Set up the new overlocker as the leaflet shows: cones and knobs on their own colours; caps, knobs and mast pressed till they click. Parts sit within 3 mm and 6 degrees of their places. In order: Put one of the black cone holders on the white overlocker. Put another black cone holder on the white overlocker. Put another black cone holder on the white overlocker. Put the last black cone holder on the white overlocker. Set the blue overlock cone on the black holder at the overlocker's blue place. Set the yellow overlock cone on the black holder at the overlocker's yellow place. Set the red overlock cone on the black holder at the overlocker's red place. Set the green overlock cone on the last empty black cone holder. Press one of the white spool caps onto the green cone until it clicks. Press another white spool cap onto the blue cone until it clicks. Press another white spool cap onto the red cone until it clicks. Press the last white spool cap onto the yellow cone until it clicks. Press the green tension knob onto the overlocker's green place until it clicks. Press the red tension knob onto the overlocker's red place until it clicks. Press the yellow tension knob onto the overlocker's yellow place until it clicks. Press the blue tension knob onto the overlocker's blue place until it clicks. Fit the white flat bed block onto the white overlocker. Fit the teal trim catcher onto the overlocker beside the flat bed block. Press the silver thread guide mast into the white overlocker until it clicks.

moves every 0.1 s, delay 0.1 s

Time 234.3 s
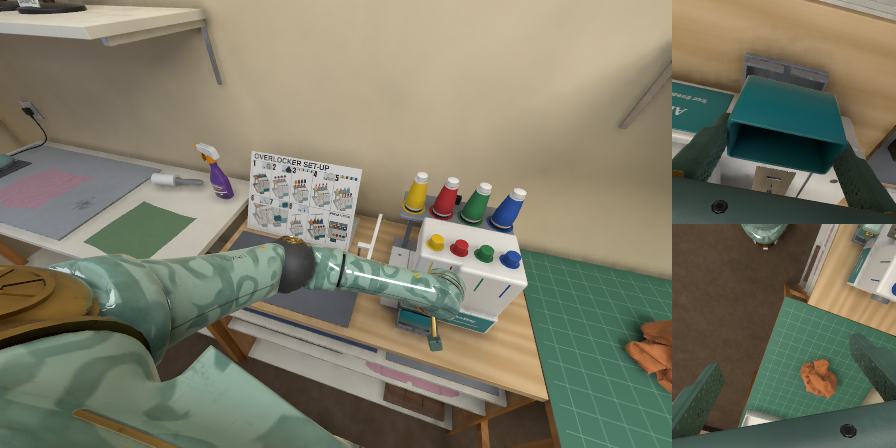C544 R604522257501600500473500596110e613496191 L552659331510594532405500531084e476588315 E530545

hold
hold
L499500500
hold
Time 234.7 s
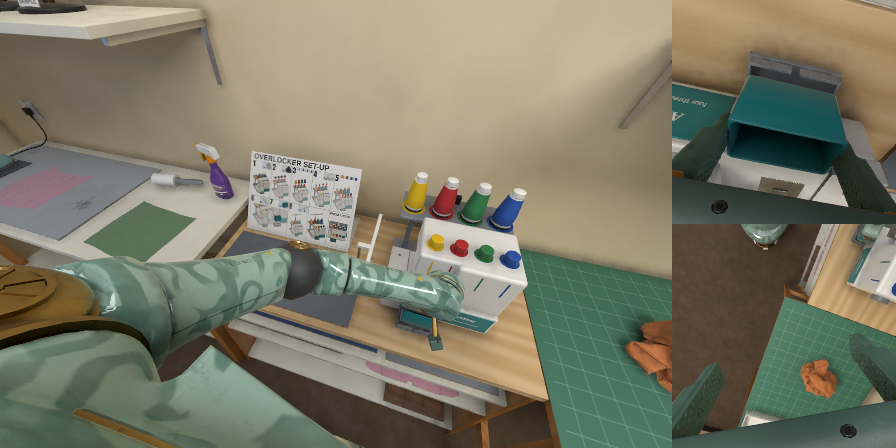C544 R604522257500600500473500596110e613496191 L553662333511594532405500531084e478588313 E530545

L499500500501500499500
L498500499503500497500
L498500498504500495500
L498500498504499494500
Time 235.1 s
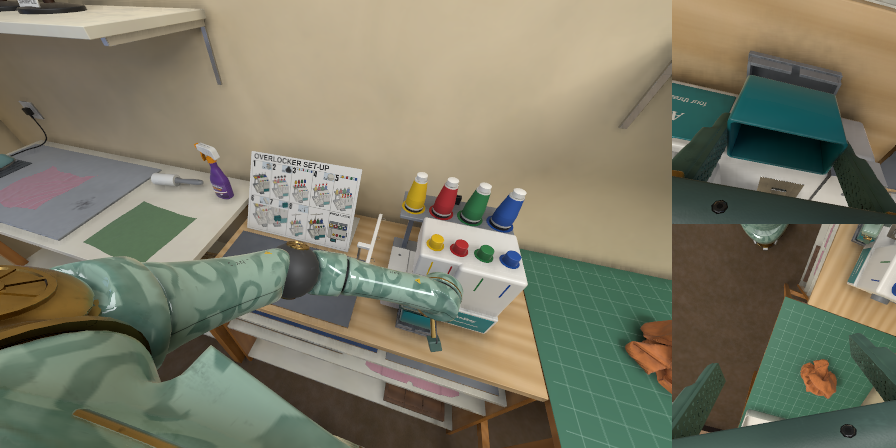C544 R604522257500600500473500596110e613496191 L553663333513593534405502531084e477589313 E530545

L498500498504499494500
L498500499504500494500
L499501499503501496500
L500503499502500498500
